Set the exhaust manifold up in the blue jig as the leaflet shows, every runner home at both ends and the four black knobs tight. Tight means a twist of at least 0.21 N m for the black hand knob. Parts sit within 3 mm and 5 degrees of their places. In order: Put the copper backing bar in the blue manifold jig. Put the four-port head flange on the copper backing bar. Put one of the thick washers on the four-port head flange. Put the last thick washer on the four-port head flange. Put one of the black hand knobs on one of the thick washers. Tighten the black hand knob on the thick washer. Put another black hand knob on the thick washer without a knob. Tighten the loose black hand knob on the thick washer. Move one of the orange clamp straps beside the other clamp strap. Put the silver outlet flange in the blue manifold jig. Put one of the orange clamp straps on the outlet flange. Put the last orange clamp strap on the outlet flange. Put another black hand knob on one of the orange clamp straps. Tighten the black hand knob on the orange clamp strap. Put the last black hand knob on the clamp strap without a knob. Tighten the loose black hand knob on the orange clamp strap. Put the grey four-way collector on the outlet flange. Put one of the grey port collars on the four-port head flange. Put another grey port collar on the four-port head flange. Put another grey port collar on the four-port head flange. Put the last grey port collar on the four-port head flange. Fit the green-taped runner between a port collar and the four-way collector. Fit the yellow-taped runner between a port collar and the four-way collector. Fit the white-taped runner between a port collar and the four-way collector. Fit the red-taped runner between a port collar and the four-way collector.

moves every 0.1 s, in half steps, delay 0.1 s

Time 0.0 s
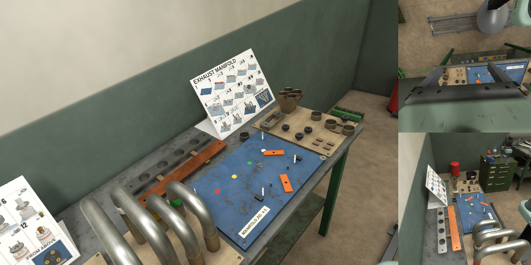C535 R625583386500600500425500433110e587513304

hold
R489500502500502500500
R472498506500506500464
R447500511500514500500
R423508517500520500500
R406518520500522500500
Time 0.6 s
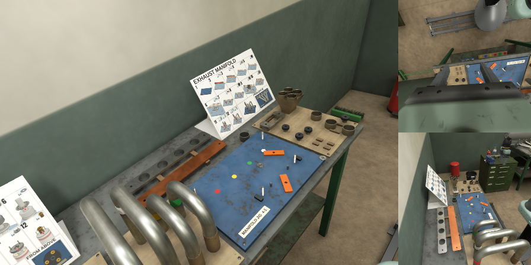C535 R617583388500600500420500439074e586512303

R400526521500524500500
R399532523500526500500
R401538524500528500500
R403542521499526502500
R403544521501526503500
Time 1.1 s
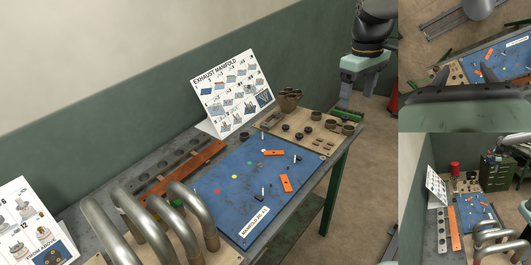C535 R589591394501600500408501460074e583513305

R403544521502526501500
R403546521500526500500
R406548520500526500500
R408550521502526501500
R408550521502526501500
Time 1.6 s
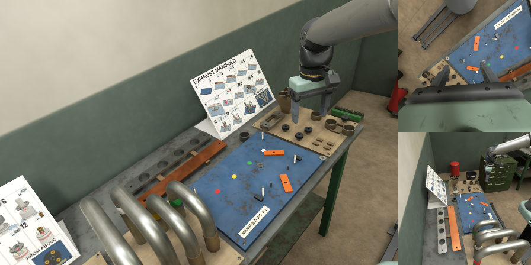C535 R563604400501600500401501485074e578515315

R408550521500526500500
R406550520500526500500
R406550520502526501500
R408552521501526503500
R408552521501526503500
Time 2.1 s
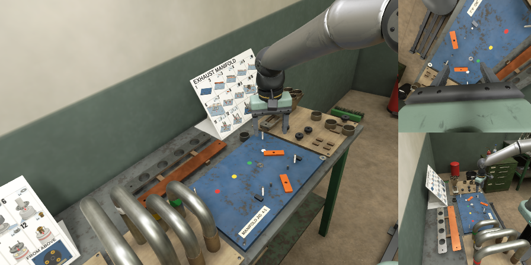C535 R537618406501600500400501510074e569521328

R408552521500526500500
R409552519500526500500
R409552519502526501500
R408552521502526501500
R406552520502526501500
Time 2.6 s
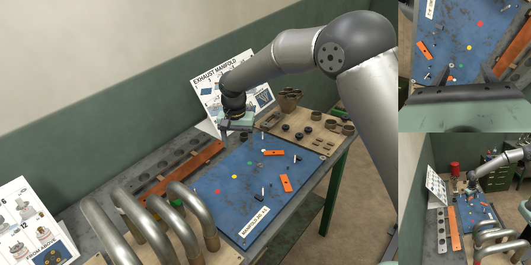C535 R511633412500600500406500535074e553532341

R406552520500526500500e443560537
R409550519500524500500
R408550521502524501500
R405550522502526501500
R405548522502526501500
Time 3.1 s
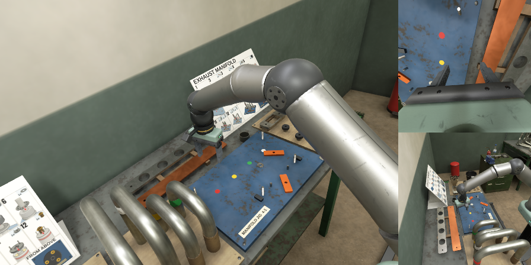C535 R485647417501600500418501557074e536550351

R408544521502524501500
R411536519502524501500
R431530515500518500500
R459526512499510502500
R482516505501506503500
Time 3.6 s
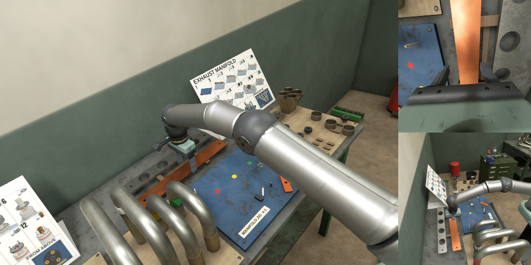C535 R463658422501600499431501572074e521576356

R494506501502502501500
hold
hold
hold
R499508502
R500518504
